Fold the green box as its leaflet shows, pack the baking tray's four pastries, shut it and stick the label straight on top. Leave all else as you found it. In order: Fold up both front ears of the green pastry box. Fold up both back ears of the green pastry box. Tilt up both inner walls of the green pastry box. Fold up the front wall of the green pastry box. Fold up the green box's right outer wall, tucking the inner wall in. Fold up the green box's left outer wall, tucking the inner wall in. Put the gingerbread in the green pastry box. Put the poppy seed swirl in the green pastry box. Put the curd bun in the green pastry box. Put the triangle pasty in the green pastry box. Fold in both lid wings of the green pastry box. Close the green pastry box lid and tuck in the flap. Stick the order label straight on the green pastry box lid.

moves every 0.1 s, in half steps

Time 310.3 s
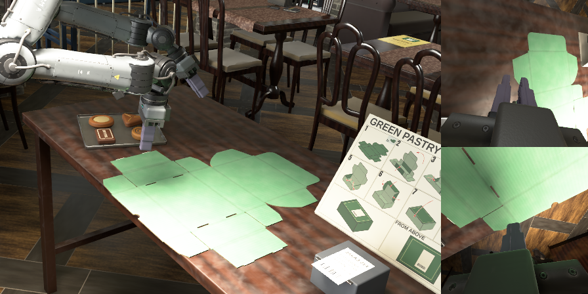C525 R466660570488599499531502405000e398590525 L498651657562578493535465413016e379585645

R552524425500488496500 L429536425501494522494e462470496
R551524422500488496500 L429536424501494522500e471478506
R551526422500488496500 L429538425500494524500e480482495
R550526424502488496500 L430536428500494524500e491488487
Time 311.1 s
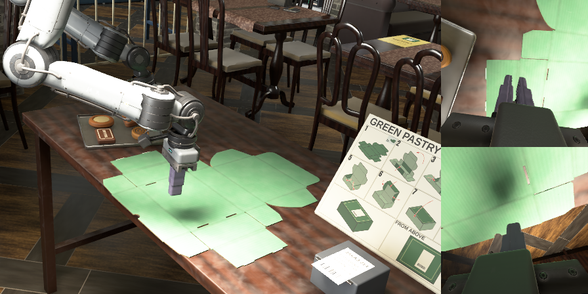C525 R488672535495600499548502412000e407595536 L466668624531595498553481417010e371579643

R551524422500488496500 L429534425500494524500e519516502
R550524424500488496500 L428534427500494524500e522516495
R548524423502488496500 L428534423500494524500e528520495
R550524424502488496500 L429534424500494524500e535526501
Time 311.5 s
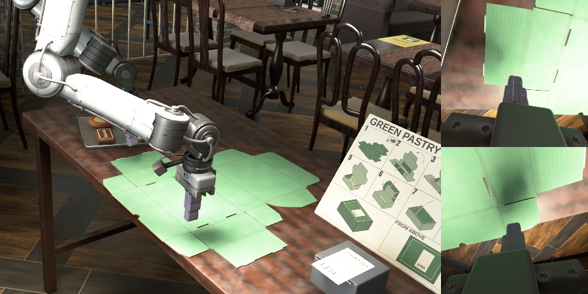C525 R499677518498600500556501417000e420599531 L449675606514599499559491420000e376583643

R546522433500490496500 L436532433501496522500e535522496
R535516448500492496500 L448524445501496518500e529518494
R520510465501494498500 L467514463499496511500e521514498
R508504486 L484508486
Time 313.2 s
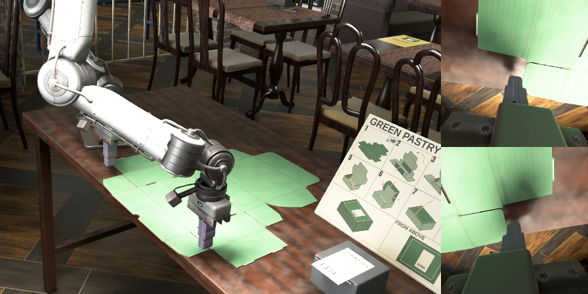C525 R507686506500600500562500421000e429599520 L437686594500600500562500422000e384587642

R498540499 L496540498e519514515
R498528504 L502528501e514510508
R495518506 L504518495e510506498
R491508511 L508508488e513506495
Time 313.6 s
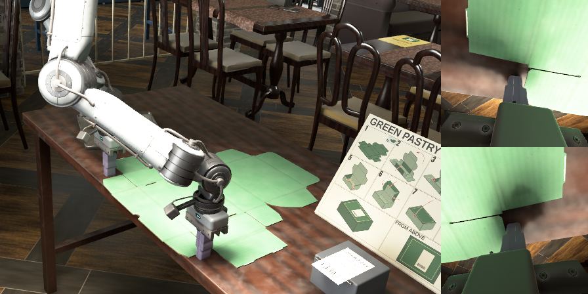C525 R506693506500600500562500421000e430598517 L437693593500600500562500422000e387590643

R489502515 L511502485e516508499
R490502513
L504500495
hold
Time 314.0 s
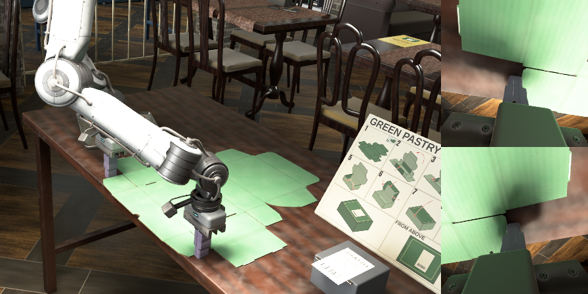C525 R506693508501600500562499421000e428598517 L438693592500600501562501422000e389591643

hold
L505500494e509506513
Le525518538
Le535524553
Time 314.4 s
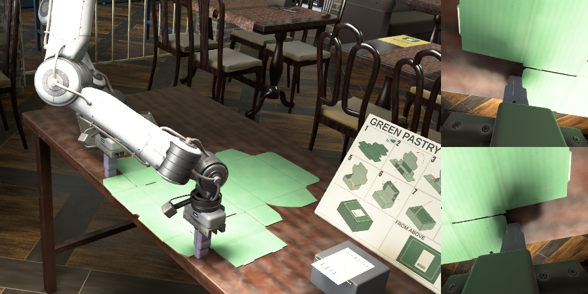C525 R506693508501600499562499421000e428598517 L438693592499600501562501422000e392593647

Le539524555
Le540522551
Le542520548
Le544516544
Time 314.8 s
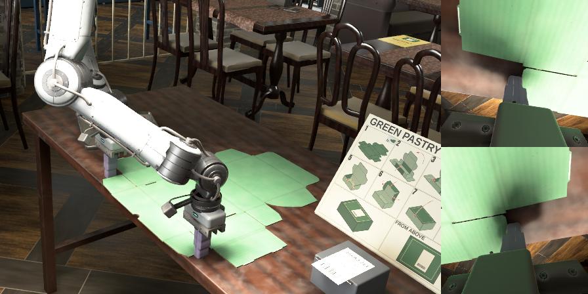C525 R505693508501600499562499421000e428598517 L438693592499600501562501422000e400598659

Le543512540
Re503498493 L507500494e540508534
R496504505e508492473 Le525504518
Re511488457
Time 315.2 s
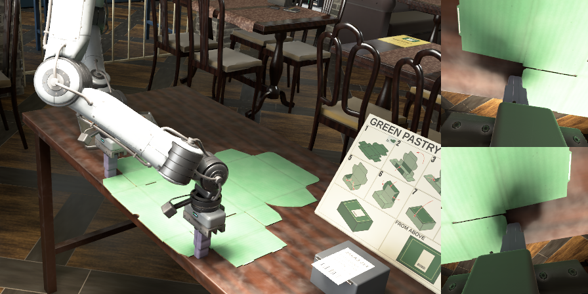C525 R505693508501600500562499421000e429597514 L438693592499600501562501422000e408599666

Re514484451
Re517482448
R497504505502498501500e522478448
Re523478449
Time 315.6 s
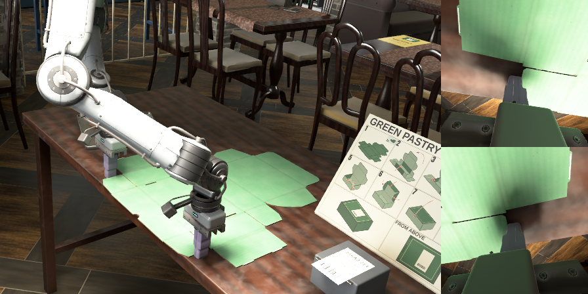C525 R505693508500600500562500422000e433593503 L438693592499600501562501422000e408599666

Re527476451
Re528474453
Re531472457
R497500507e528474462 L507498494
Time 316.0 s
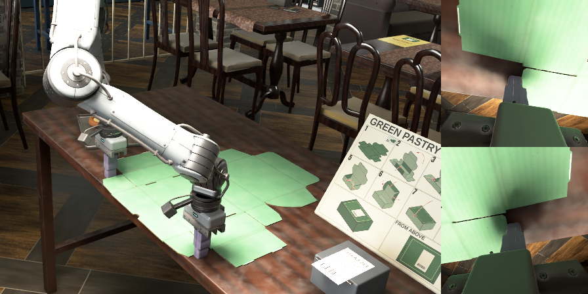C525 R505693507500600500562500422000e439587492 L438693592499600501562501422000e408599666

R497492507e513484475 L507490494
R495482506500500500500 L508478493498500499500
R491472509496500498500 L507468490503500503500
R490466513494498495500 L510462487506500505500
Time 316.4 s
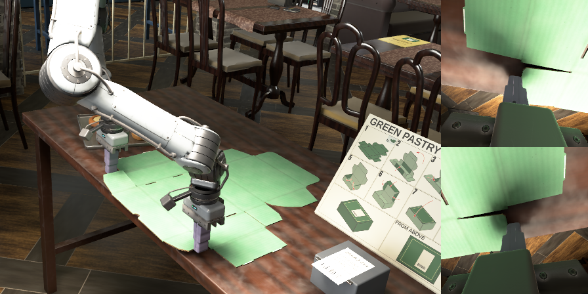C525 R505688508502600497562496422000e439584488 L439688592497600504562505422000e410600666

R489464515493498492500 L512462483508500506500
R486466516492500494500 L515464481508500506500
R485472519492500494500 L516466479508500506500
R490484513495500496500 L511478485503500503500
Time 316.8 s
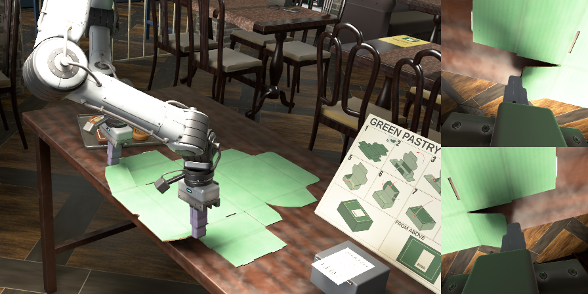C525 R503681511509599489561486422000e433581485 L441681589491599511562514422000e417601663

R507514490506500505500 L494512508494500495500
R521542474515500511500 L477542527485500489500
R522554477517500512500e552512515 L477554527483500488500
R510550487513500510500 L488550512487500490500
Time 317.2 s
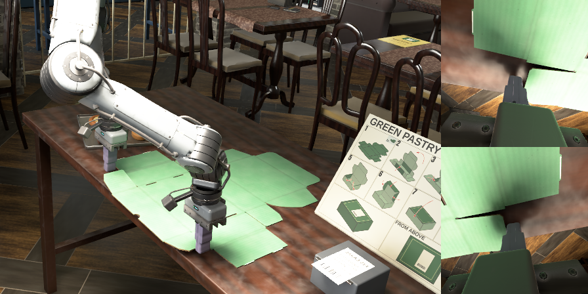C525 R506690506501600498562498422000e440583487 L437690594498600502562503422000e409600667

R496528505 L506528492492500494500
R485502517504500502500 L515502481
R486480516504500502500 L512482483497500497500
R490466513503498503500 L514466484495500496500
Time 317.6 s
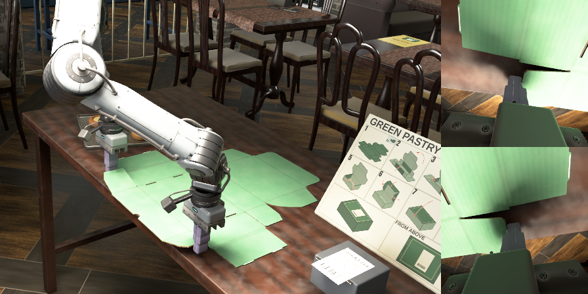C525 R505689509499600501562501422000e441584488 L439689591501600499562499422000e408599666

R484458521505500504500 L518454480494500495500
R476454529508500506500 L524450471492500494500e524504511
R468454536507500508500 L530452463492500494500
R462460544507500508500 L538458456492500494500
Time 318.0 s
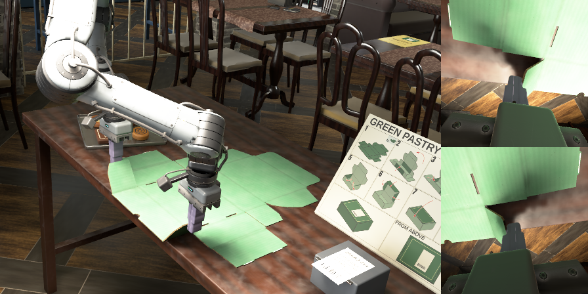C525 R499679515495600506562508422000e438582486 L445679584505600493562492422000e412600668

R455474554508500506500 L545472446492500494500
R454490558508500506500 L546490442493500492500
R453508560509500509500 L546508442493500492500
R454524556509500509500 L545522446492500494500
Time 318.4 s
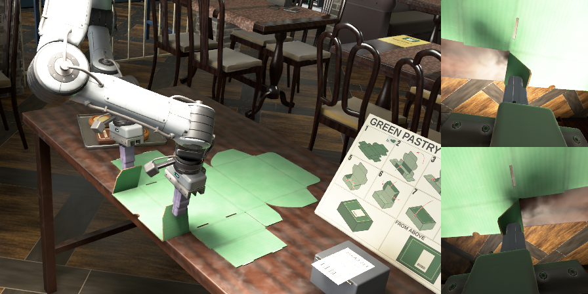C525 R489678528490599513561516422000e433584488 L455678572510599488561484423000e416601659

R460540550508500506500 L540538450492500494500
R466550541506500505500 L532548460494500495500
R477550527 L521550474
R489542515 L511542485
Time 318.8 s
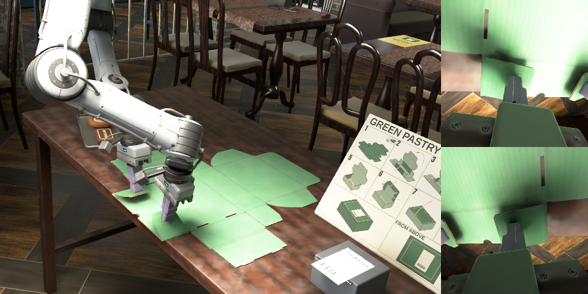C525 R483689536487598516561521423000e431587493 L461688564512598484561480423000e417600647

R495522506 L505522494498500499500
R500498500 L500498500
R503472497 L496470505
R510446493502500496500 L495446511503500497500e505508533
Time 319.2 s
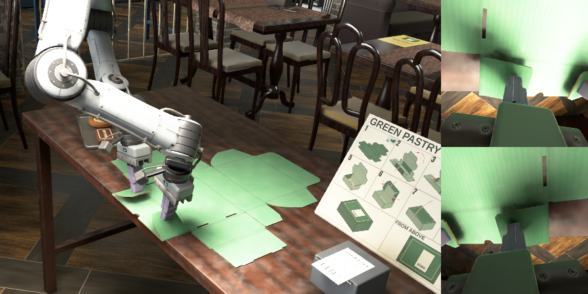C525 R483686536488598516561521423000e431587493 L461685564513598484561479423000e417600647

R523422488508500484500 L498422523514498489500e543510542
R543414487513500473500 L501414540524498482500e590508544
R568426491512502470500 L506426564528498482500e626498542
R589448503508502473500 L519452588527498488500e623490543
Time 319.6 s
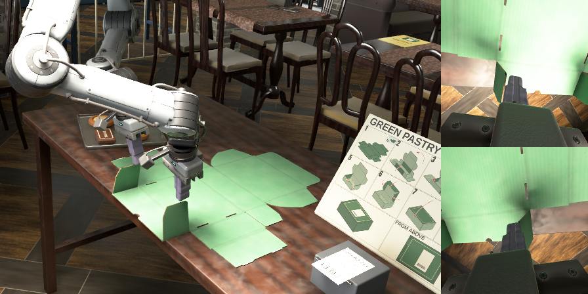C525 R494669534507597523563514424000e425580485 L461668575525597500559485421000e434601657

R603474514502502481500 L535480602520498496500
R605494520498502490500 L541498602512498503500
R605502522494502495500 L544504601506498505500
R605502522493502497500 L543504599506498505500
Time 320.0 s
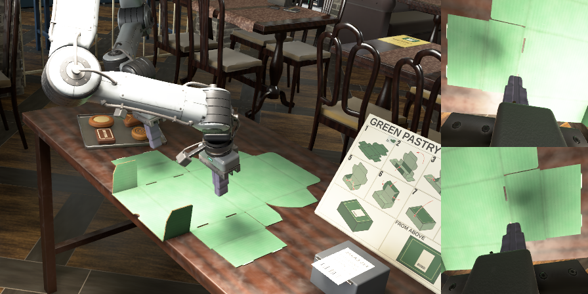C525 R518667538514597521563507423000e439586490 L471667597523597508561492421000e442599672

R605500522495502496500 L543502599507498503500
R604500519495502496500 L543502597505498503500
R604502519493502497500 L541504598505498504500
R595508517492502498500 L537508587503498508500
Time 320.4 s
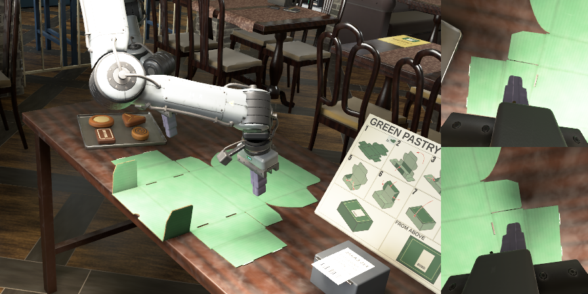C525 R541668542517597517562503422000e458589500 L480668619519597512562498422000e434598686

R569524512489500504500 L529522562498500510500
R543536502486500511500 L517536541492500514500
R533542500487500514500 L508542535488500517500
R530544501486500516500 L508548530488500517500
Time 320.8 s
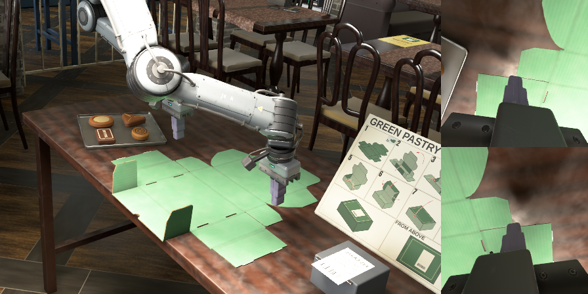C525 R552676543508599508562501422000e475588510 L484676629508600505562500421000e412599678

R522546499483500518500 L504550524487498518500
R512534499487500514500 L500536513490498513500
R503514499 L497514505496500505500
hold
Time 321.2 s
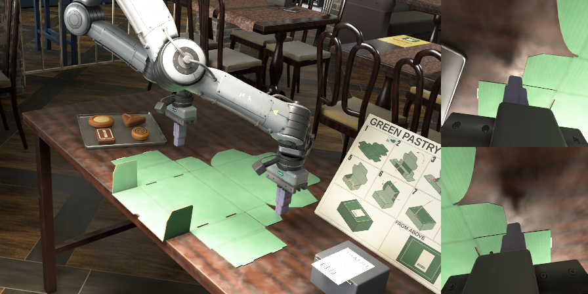C525 R554682543500600500562500422000e485585519 L484682631500600500562500422000e405599665

hold
hold
hold
hold
L501500498
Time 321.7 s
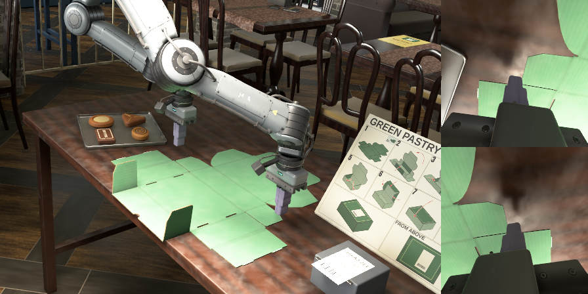C525 R554682543500600500562500422000e485585519 L484682631500600500562500422000e405599665

hold
hold
hold
R500522500 L502522501
R500544500500502500500 L504542502
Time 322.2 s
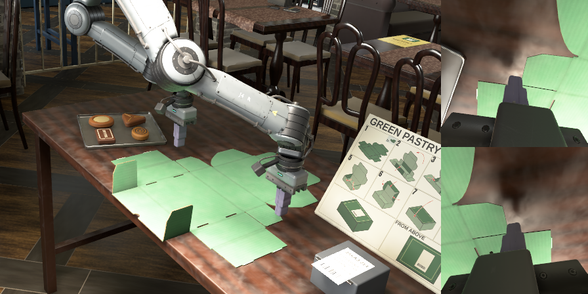C525 R554684543500600500562500422000e486585520 L484684631500600500562500422000e406599664

R500544500 L502544501
R500536500 L502538501500502500500
R497526503 L503526499
R496516505 L504516495
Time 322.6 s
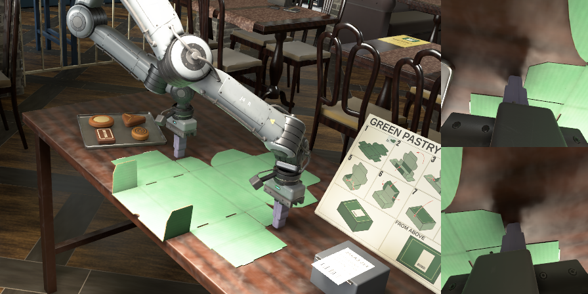C525 R554692543500600500562500421000e488584525 L485692631500600500562500421000e408600661

R491508511 L509508489
R489502515 L511502485
R491502509 L512504483
hold
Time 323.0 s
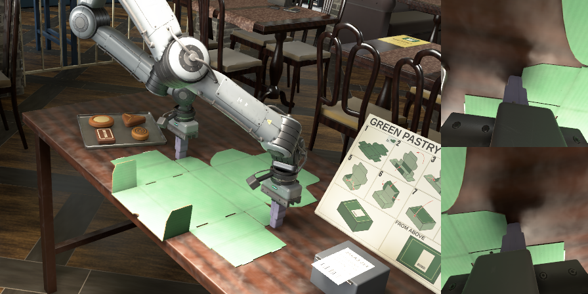C525 R552693545500600500562500421000e487585525 L486693630499600501562501421000e410600660

hold
R496494505 L506494492
R496484505 L507484490
R495472506496500498500 L508470488502500501500
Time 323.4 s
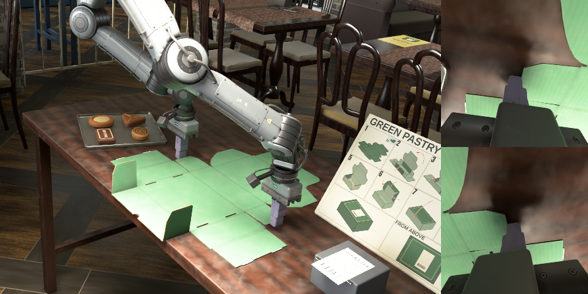C525 R552691545501600499561499421000e486585523 L486692630499600501562501421000e410600660

R491466511494500495500 L509462489505500504500
R486464516492498494500 L513462486508500506500
R485466517492498494500 L515462483508500506500
R484472521492500494500 L516466479508500506500
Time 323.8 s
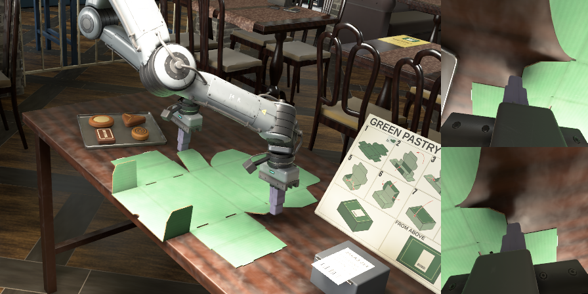C525 R551683546506599492561490422000e480588518 L487684628493599508561510422000e417601665

R485480519495500496500 L515474483506500505500
R501510498505500503500 L498504504495502497500
R520542476513498510500 L480538524485500489500
R518556475516500514500 L475554526484500486500
